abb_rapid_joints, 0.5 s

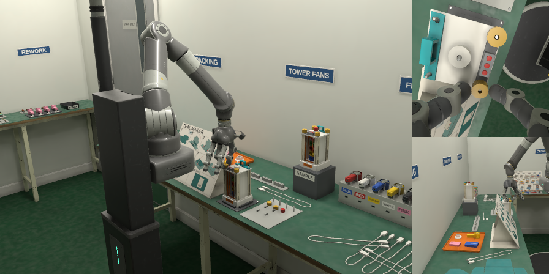R joints -63 38 -60 135 45 46 114, 427 56 197, 0 0 -100, -98 -22 0, 22, tips 0 -24 176, 30 106 171, 0 21 178, -30 107 170. Torso joints 865. Base. Camera -709 -1259 881, 59 75 -31, 78 -63 -4
MoveAbsJ [-62.7,37.9,-60.4,134.9,44.7,46.0,114.2], vmax, fine, tool0;
g_MoveTo 22.3;
Set_thumb [0.0,-24.4,175.8];
Set_index [30.3,106.5,170.8];
Set_middle [0.0,21.3,177.8];
Set_ring [-30.3,106.6,170.5];
Set_torso [864.8];
Set_base [0.0,0.0,0.0];

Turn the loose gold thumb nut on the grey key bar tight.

MoveAbsJ [-56.5,32.6,-52.8,134.9,39.2,39.9,89.6], vmax, fine, tool0;
g_MoveTo 24.4;
Set_thumb [0.0,-25.4,175.8];
Set_index [30.3,122.8,158.3];
Set_middle [0.0,21.9,177.9];
Set_ring [-30.3,123.7,157.4];
Set_base [-0.2,0.0,0.0];
